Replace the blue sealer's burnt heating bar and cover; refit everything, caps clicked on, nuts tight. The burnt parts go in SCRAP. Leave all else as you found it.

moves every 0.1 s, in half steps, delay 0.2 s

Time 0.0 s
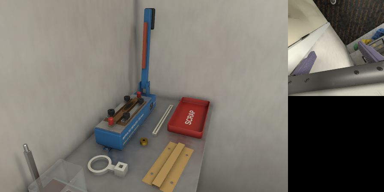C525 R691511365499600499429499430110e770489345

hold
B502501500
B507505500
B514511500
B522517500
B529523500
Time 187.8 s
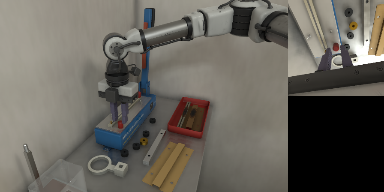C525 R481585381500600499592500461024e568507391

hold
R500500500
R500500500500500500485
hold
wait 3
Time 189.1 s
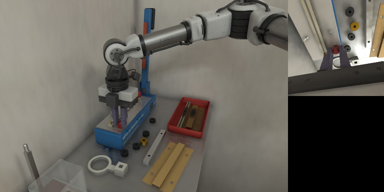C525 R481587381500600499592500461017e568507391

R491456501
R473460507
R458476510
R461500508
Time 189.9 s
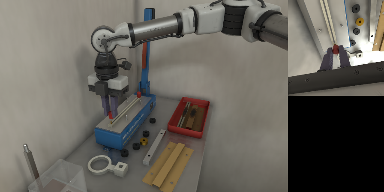C525 R473580383500600499592499461017e562506389

hold
R500506500
R500510500
R500518500
R500518500
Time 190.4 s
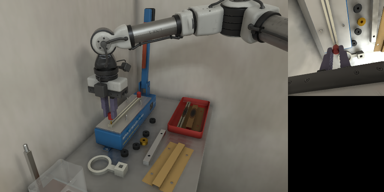C525 R473581383500600499592500461017e562506389

R500514500
R500506500
hold
hold
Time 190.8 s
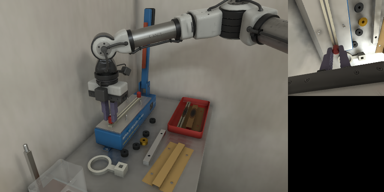C525 R473584383500600499592499461017e561508390

hold
R500506500
R500512500
R500516500
R500520500
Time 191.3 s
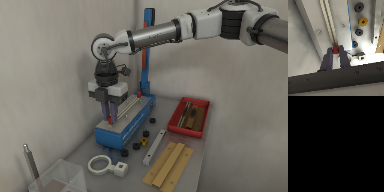C525 R473585383500600499592500461017e561508390

R500526500
R500532500
hold
hold
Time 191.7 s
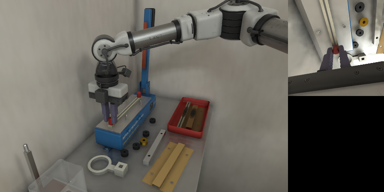C525 R473585383500600500592500461017e561508390

R501522502
R501514502
R501504502
R500498500
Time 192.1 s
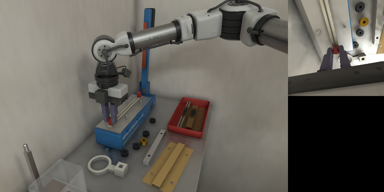C525 R473585383500600500592500461017e561508390

R500496500
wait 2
R500496500500500500510
R500496500500500500507
hold
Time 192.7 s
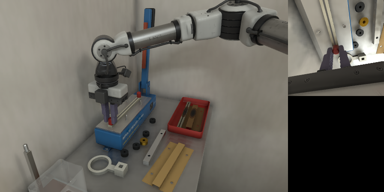C525 R473585383500600499592500461017e561508390

hold
R502500499
hold
hold
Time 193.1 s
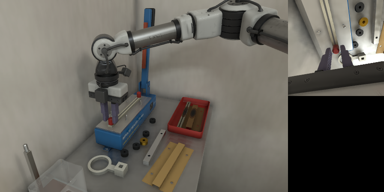C525 R473585383500600499592500461024e561508390

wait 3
R500482500500500500506
R506464498
R533456491500502500500
R565468481499504498500
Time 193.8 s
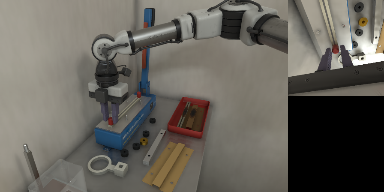C525 R473582383500600499592500461024e562506389

R590488477499506498500
R601508472500506500500e591486514
R605520471500506500500e594492511
R607522470499506498500e592492505
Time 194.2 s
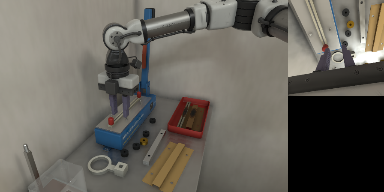C525 R487577379500600499591500458030e577501392

R607520470499506498500e590488499
R605522471499506498500e588494496
R601532472499508498500
R591546476499508498500
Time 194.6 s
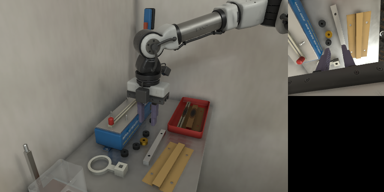C525 R508581373500600500589500454030e595499392

R566566482499506498500
R537578490500504500500
R516572496500504500500
R504552499
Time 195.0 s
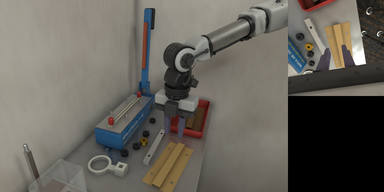C525 R524591368500600499587500450030e606503392

R500526500
R500510500
hold
hold
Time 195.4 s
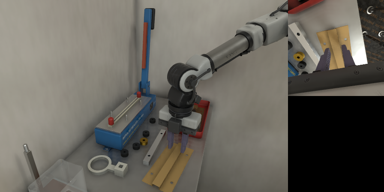C525 R525601368500600499586500449030e604506393

hold
R496510498
R497520495
R498524497
R499520498
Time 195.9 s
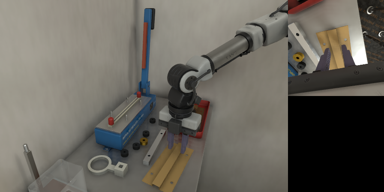C525 R525602368500600499586500449030e603508393

R500512500
hold
hold
R500500500500500500485
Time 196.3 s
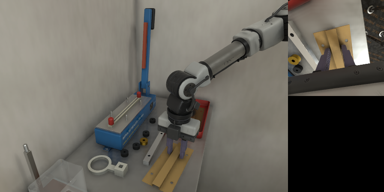C525 R525605367500600499586500449030e603509393

hold
hold
hold
hold
hold
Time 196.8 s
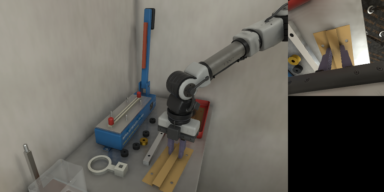C525 R525605367500600499586500449022e603509393

R500488500500500500492
R500472500
R500448500
R500428500500498500500
R498410501500496500500
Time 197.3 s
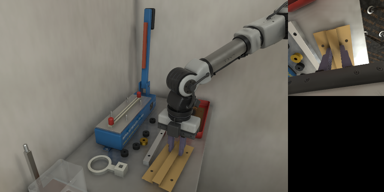C525 R525600367500600499586500449022e604506393

R493400507499496498500
R478408528499496498500
R461426552500494500500
R446456573500494500500
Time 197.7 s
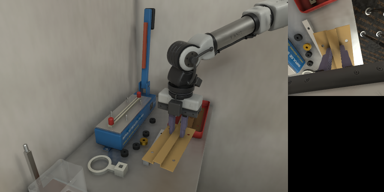C525 R523581370500600499587499451022e607496389

R439478583500494500500
R435490588e452524515
R435490591501496502500
R435492591501496502500
